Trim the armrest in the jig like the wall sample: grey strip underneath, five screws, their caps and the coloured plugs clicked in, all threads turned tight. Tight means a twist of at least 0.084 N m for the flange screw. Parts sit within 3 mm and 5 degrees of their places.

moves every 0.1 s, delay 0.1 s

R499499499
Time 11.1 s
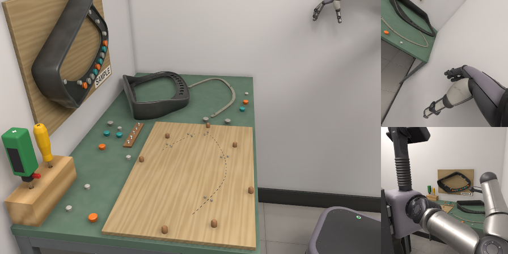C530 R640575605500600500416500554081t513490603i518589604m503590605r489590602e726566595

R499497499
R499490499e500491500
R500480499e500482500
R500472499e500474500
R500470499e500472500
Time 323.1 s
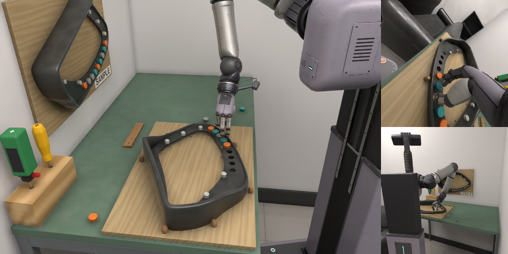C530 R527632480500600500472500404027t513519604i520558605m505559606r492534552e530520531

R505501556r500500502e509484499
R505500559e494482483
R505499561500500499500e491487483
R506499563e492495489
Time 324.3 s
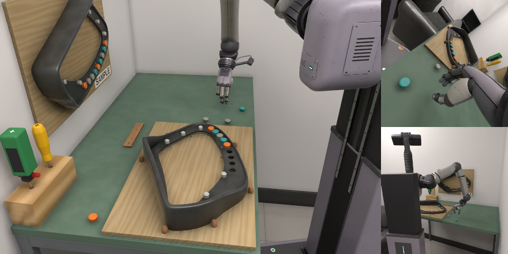C530 R532632539500600500470500405026t513520604i520558605m505559606r492534555e535519537

hold
hold
hold
B495502500
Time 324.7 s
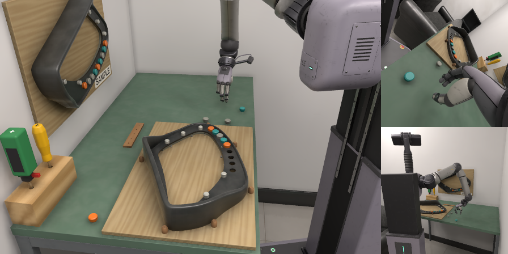C530 R532632542500600500470500405026t513520604i520558605m505559606r492534555e535520537

B483506499
B469510498
B463511497
B468510498
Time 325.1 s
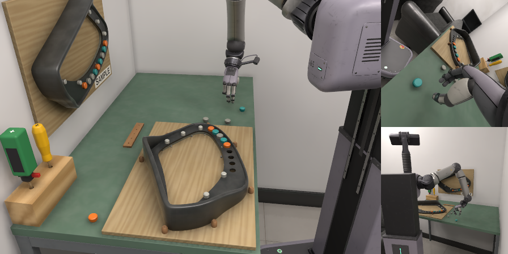C530 R540632540500600500470500405026t513520604i520558605m505559606r492534555e542520536

B483506499
hold
hold
hold
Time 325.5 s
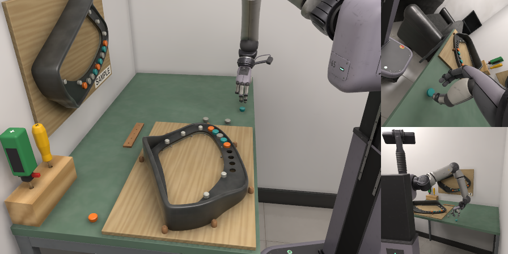C530 R548632539500600500469500405026t513520604i520558605m505559606r492534555e552520535

hold
hold
hold
hold
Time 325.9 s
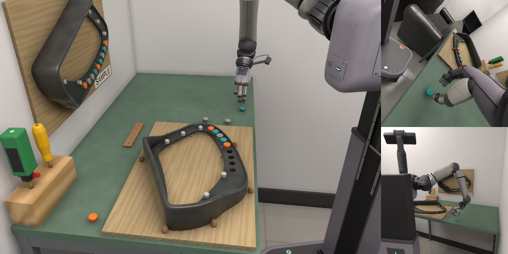C530 R548632539500600500469500405026t513520604i520558605m505559606r492534555e551520535

hold
hold
hold
R501504499
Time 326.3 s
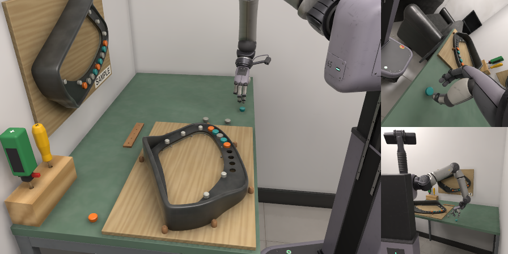C530 R548632540500600500469500405026t513520604i520558605m505559606r492534555e551520535

R501509500
R501513500
R501513500
R501509500
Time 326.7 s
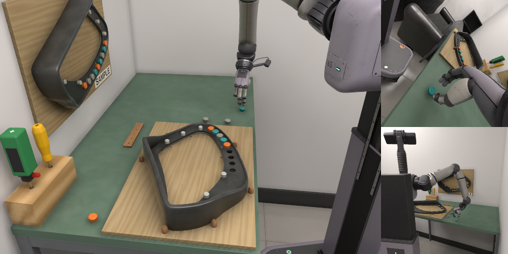C530 R548635540500600500469500405026t513520604i520558605m505559606r492534555e551522536

hold
hold
hold
R500505499
R500510498
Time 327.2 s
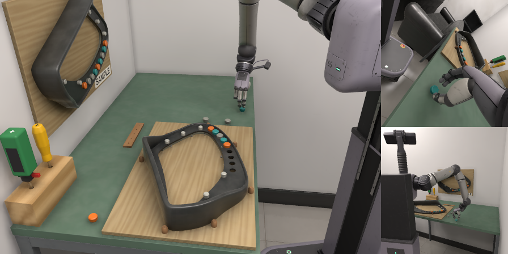C530 R548637540500600500469500405026t513520604i520558605m505559606r492534555e552524537

R500513498
R499513499
R500509499
hold
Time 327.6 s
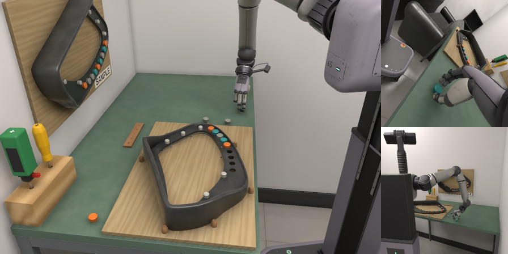C530 R548641540500600500469500405026t513520604i520558605m505559606r492534555e552527539

hold
hold
Rt500504500i500495500m500495499
Rt500505500m500494499
Ri500494500m500494500
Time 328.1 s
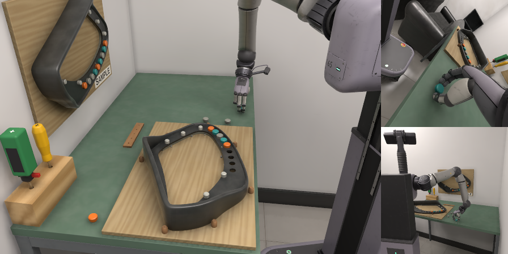C530 R548642540500600500469500405025t513520604i520558605m505558606r492534555e552529539

Rt500504500i500494500m500495500
Rt500499500i500494500m499500500
Rt500504499i500498499m500499499
Rt501509497i499498498m500497498r500500498
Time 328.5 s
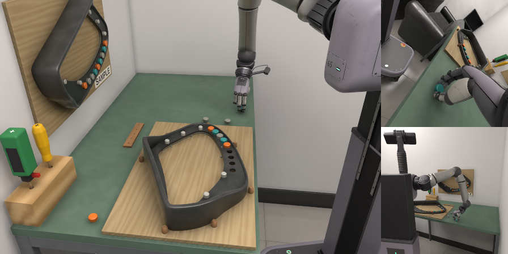C530 R548642539500600500469500405017t513523605i520552606m505553606r492534555e552528539

hold
Rt501507498m500497499r500500497
Ri500496499
R500498499t501505499r500500498
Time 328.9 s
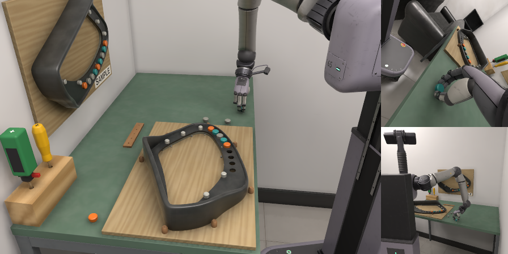C530 R548642540500600500469500405016t513525604i520553605m505553605r492534554e552529539

R499494494r500500498
R497489486
R492486470500501500500e497482490
R488487455t501507499r500501498e497479488
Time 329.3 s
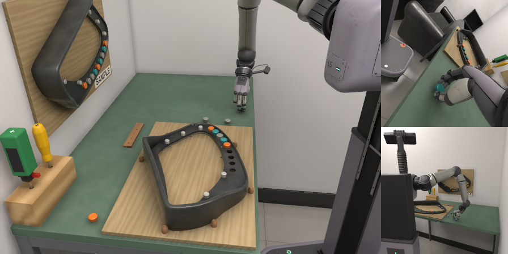C530 R548641538500600500469500405016t513524604i520552605m505553605r492534551e551527538

R485488443e497480487
R484490437e497483488
R484490434500501500500m500497499r500501499
R484491434i499496499
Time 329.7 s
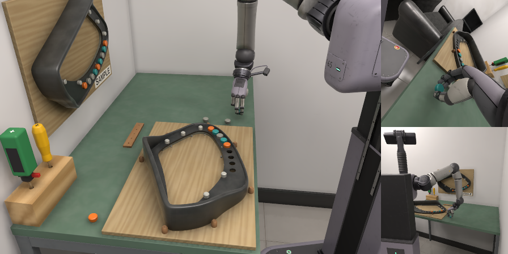C530 R543637521500600500468500405016t513524604i520552605m505553605r492535549e550520534

R484490434t501507498
R484491434500501500500t501508498r500500499e502500502
R483491435m500496499e505508510
R483491436499501500500i499495499r500501499e500512508
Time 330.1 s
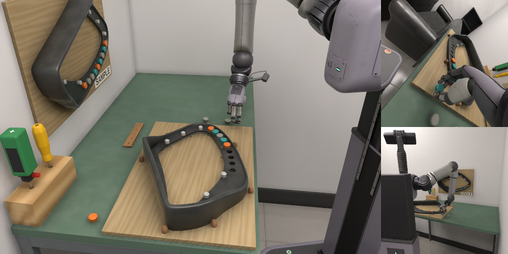C530 R538634499500600501467501405016t513525604i520552605m505553605r492535549e550517532

R484490437t501508498e482506485
R485491436e465496456
R485495436500501500500r499500499e458492437
R485500439e462496434
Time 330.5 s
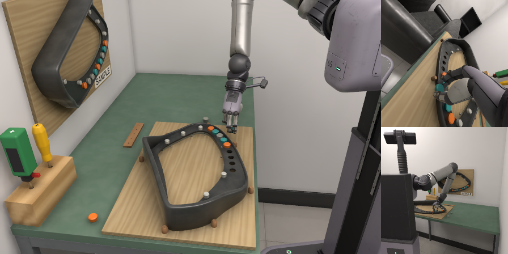C530 R533631481500600500467500406015t513525604i520552606m505553605r492536548e546519528

R489507453e471505447
R494513470e479511464
R498512485
hold
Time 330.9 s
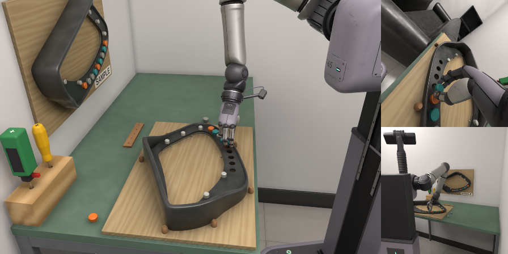C530 R528633461500600501466501406015t513525604i520552606m505553605r491536547e535519509

hold
R500500499
hold
hold
R501502499
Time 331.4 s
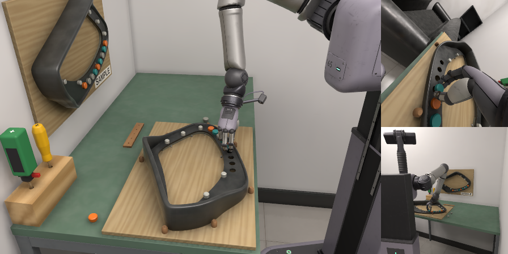C530 R528635460500600500466500406015t513525604i520552606m505553605r491536547e533521507

R501504499
R501505499
R501504499
R501503499
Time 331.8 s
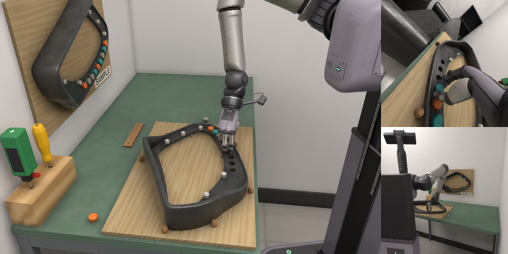C530 R528636460500600500466500406015t513525604i520552606m505553605r491536547e532522506

hold
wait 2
Rt501504499i500498499m500498499
R501499500t500501500i501500500m500499500
Rt500498500i500502500m500502500
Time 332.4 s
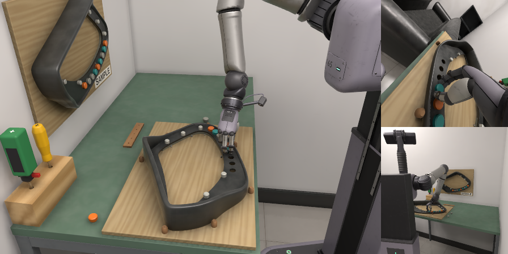C530 R528637460500600500466500406015t513524604i520552605m505553605r491536547e532523506

Rt500497500i500503500m500503500
Rt500496500i499504500m500504500
Rt500496500i500504500m500504500
hold
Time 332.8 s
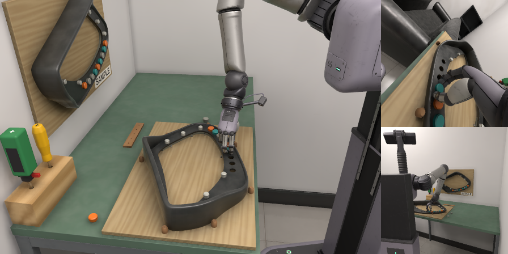C530 R528637460500600500466500406021t513522605i520555605m505555605r491536547e532523506

hold
Rt499498500
hold
R500496499
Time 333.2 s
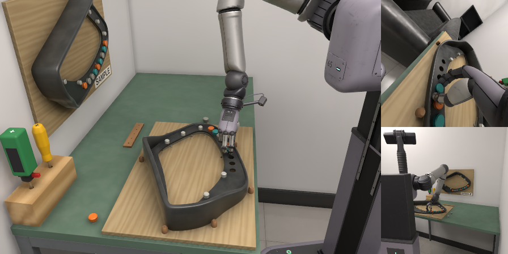C530 R528636460500600500466500406026t514519605i521558606m505558605r491536547e532523506

R500489501
R501485509500499500500
R502487523500498500500
R503492533500497500500t499501500i500501500r500499501
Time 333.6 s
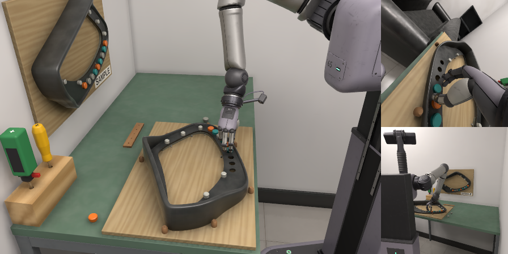C530 R528634461500600500466500406027t513518605i521558606m505558605r491536547e534520508

R504496538500496500500r500499504e530507558
R504498538500495500500t500502500r501498505e538516565
R503500538i499500500r501498506e523502533
R503501545501495500500r500499505e506485498
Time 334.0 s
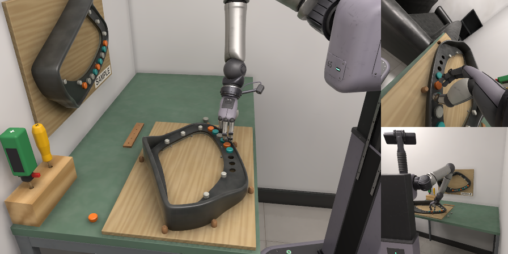C530 R529632472500600499470499405027t513519605i521559606m505558605r491535550e543522526

R505500554501494500500r500500504e494476475
R506499562501492499500e494480477
R507498567500492499500
R507501567500491499500
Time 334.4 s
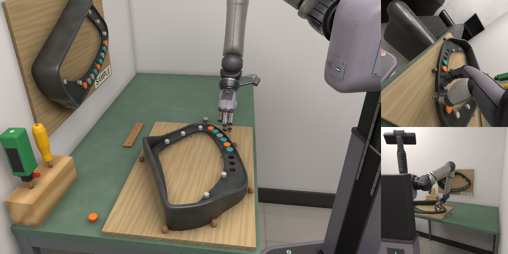C530 R529632489499600500476500403026t513520605i520559606m505558605r492534555e544516524

R507504562500492499500
R505510548501494500500
R504515533
R502514518
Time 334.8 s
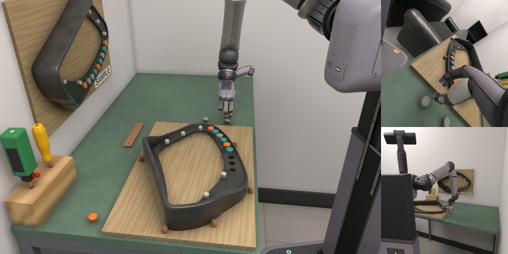C530 R531633511500600499485499401026t513520605i520559606m505558605r492534555e543518523

hold
hold
hold
hold
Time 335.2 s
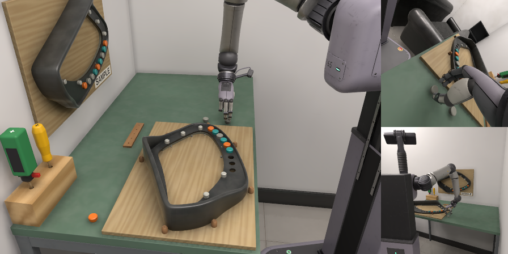C530 R532637515500600500486500401026t513520605i520559606m505558605r492534555e542522525

R501505499e500505504
R501510499e499510505
R500513499e499513506
R500513499e498513504
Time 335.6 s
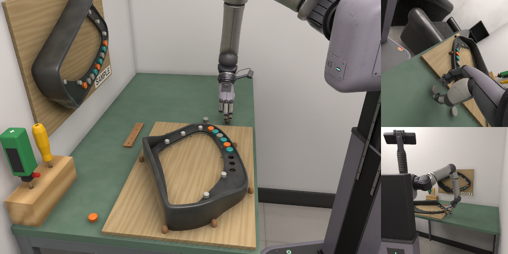C530 R532639515500600500486500401026t513520605i520559606m505558605r492534555e542523526

Re499509503
R500504499
hold
hold
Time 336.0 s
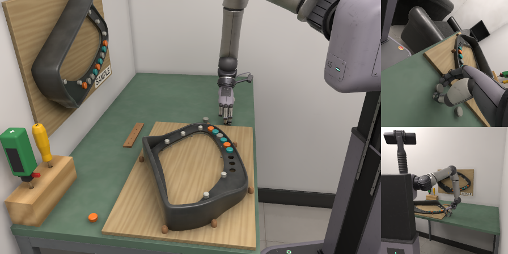C530 R532642515500600500486500401026t513520605i520559606m505558605r492534555e542526527

hold
Rt500505500i500494500m500495500
hold
Rt500505500i500494500m500495500
Rt500504500i500494500m500494500
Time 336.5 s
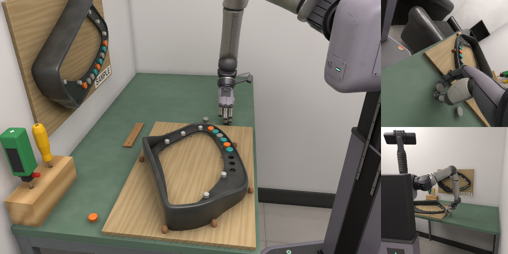C530 R532642515500600500486500401018t513524605i520554606m505554605r492534555e541526527

Rt500499500i500499500m500494500
Rt500503499i500497499m500499499
Rt500508497i500496498m500499498r500500499
Ri500497499r500500497
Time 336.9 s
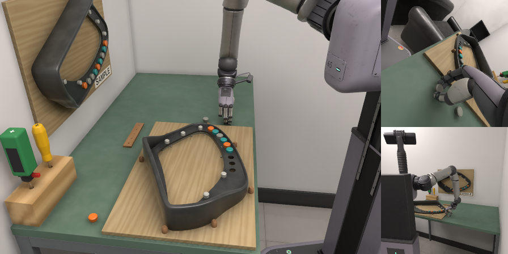C530 R532642515500600500486500401017t513523605i520552606m506552606r492534555e542526527

Rt501508498m500498499
Ri499496499m500497499
R501496497r500500498
R500490493m499496499r500500498
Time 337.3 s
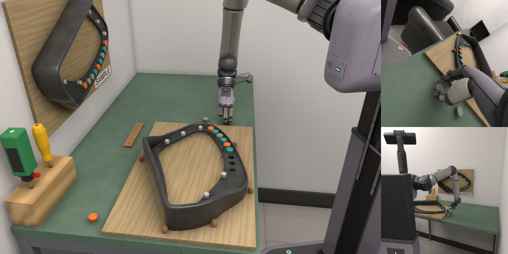C530 R532642515500600500486500401015t513525604i520552606m506553605r492534553e542526527

R499485482500501499500r500500498
R498483466500505499500t501507499r500500498e504481494
R497483452500508500500m500497499r500501498
R497483444500510500500t501508499i499495499
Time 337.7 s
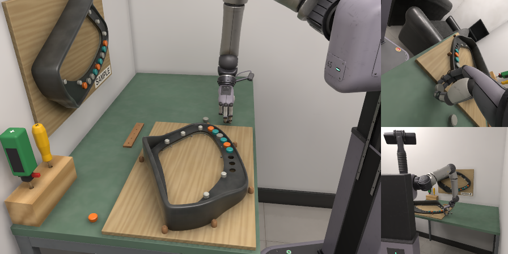C530 R531638508500600500483500402015t513524604i520552606m505552605r492534550e542522525

R497483441500510500500t501508498
R497484439500510500500r500501499e513496514
R497487443500509500500t501509498
R498490451499507500500i499495498m500496499r500501499e511513522
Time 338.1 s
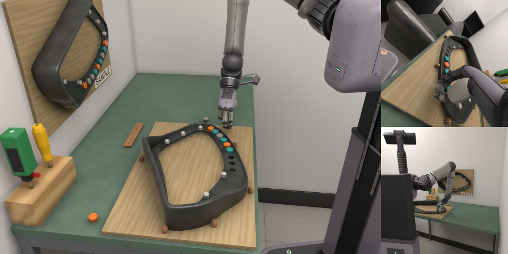C530 R530633489500600501471501404015t513525605i520552606m505552605r492535549e545517526

R500493458499505500500e494505496
R500495460499505500500t501509497i499494498m500496498r500500499e477494466
R498497454500507500500r500500499
R496500447500509500500
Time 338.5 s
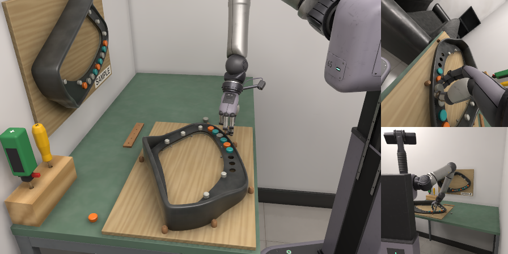C530 R530630474500600500465500406015t513525605i520552606m505552605r492536548e544519527

R496502444500510500500
R498504448500509500500
R500509461500507500500
R500513476
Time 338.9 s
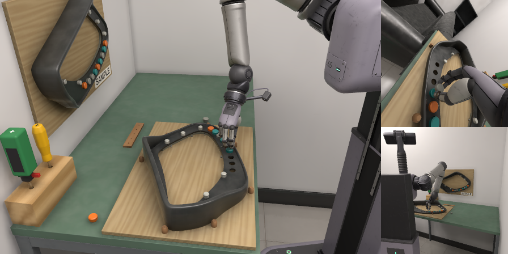C530 R528631457500600500455500411015t513525604i520552606m505552605r492536547e534516502

R500512488
hold
hold
hold
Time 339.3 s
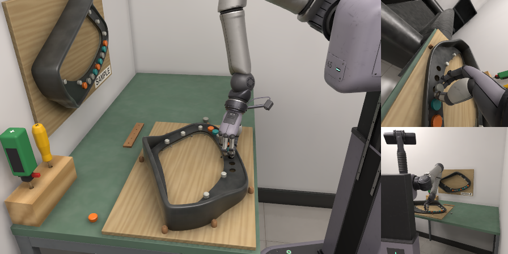C530 R528635452500600500453500412015t513525604i520552606m505552605r492536547e531520494

hold
R501502500
R501504500
R501505500
R501504499
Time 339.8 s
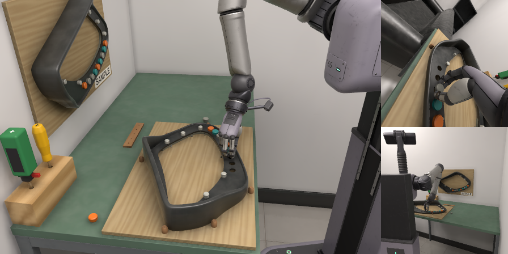C530 R528636452500600500453500412015t513525604i520552606m505552605r492536547e531521494

R501503499
hold
hold
hold
